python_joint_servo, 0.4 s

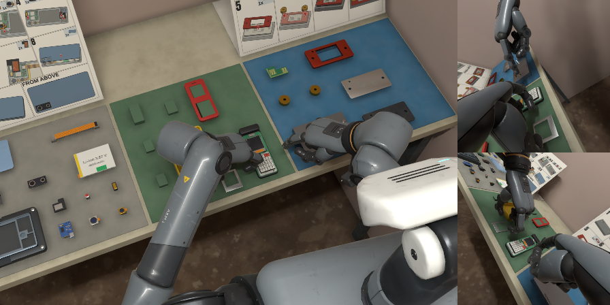R joints -2 28 -31 139 18 -83 12, 420 -92 75, 1 1 -100, 82 57 1, 0, tips 35 77 94, 30 110 121, 6 40 65, -13 38 59. L joints 7 25 -25 123 48 -84 -31, 449 73 30, 2 0 -100, -28 96 0, 26, tips 17 -17 108, 27 -75 110, 6 -44 75, -13 -40 67. Torso joints 690. Base. Camera -57 234 1087, 46 -14 -88, -24 -97 2
right.servo_j([-0.041, 0.490, -0.549, 2.435, 0.308, -1.440, 0.206])
right.gripper.move(0.000)
right.move_thumb(0.035, 0.077, 0.094)
right.move_index(0.030, 0.110, 0.121)
right.move_middle(0.006, 0.040, 0.065)
right.move_ring(-0.013, 0.038, 0.059)
left.servo_j([0.127, 0.432, -0.437, 2.148, 0.830, -1.461, -0.536])
left.gripper.move(0.026)
left.move_thumb(0.017, -0.017, 0.108)
left.move_index(0.027, -0.075, 0.110)
left.move_middle(0.006, -0.044, 0.075)
left.move_ring(-0.013, -0.040, 0.067)
torso.move(0.690)
base.move(0.000, 0.000, 0.000)

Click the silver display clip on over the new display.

right.servo_j([-0.042, 0.490, -0.550, 2.436, 0.306, -1.440, 0.207])
right.move_index(0.029, 0.110, 0.121)
right.move_middle(0.006, 0.040, 0.064)
left.servo_j([0.105, 0.442, -0.434, 2.151, 0.833, -1.452, -0.550])
left.move_index(0.026, -0.075, 0.109)
left.move_ring(-0.013, -0.041, 0.066)
